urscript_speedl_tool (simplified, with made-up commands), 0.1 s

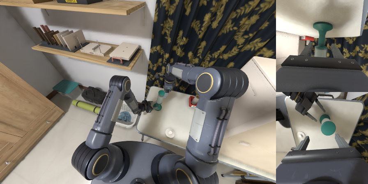R 215 561 469, 0 100 0, 19 0 98, 90. L 152 752 469, 77 46 44, -50 0 87, 66. Base. Camera 842, 0 77 64, 100 0 0

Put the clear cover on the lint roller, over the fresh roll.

right: speedl(in_tool([-0.114, -0.183, -0.063, 0.00, 0.00, 0.00]), a=5)
right: rq_move(47)
left: speedl(in_tool([0.025, 0.000, -0.189, 0.00, 0.00, 0.00]), a=5)
left: rq_move(103)
set_base([0.000, 0.000, 0.00])
